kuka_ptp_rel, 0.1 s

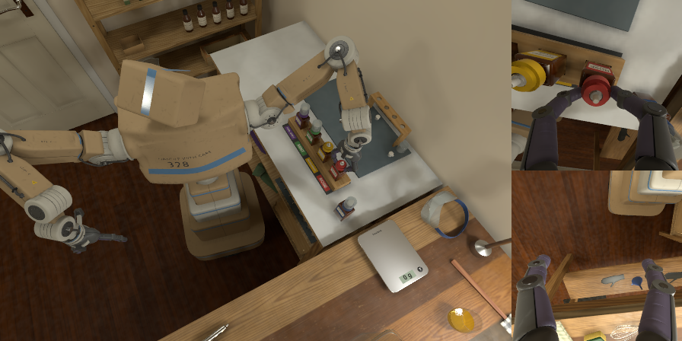R joints -13 140 24 126 -58 37 65, 301 -362 185, 0 0 -100, 0 100 0, 126, tips 0 -74 146, 0 74 147. L joints 18 128 -28 122 -62 27 -38, 206 535 131, 0 -1 -100, 88 47 0, 33, tips 0 25 145, 0 -25 146. Torso joints 476. Base. Camera 617 96 1145, -42 10 -90, 25 97 -1

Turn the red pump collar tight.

L: GRIP(18.6)
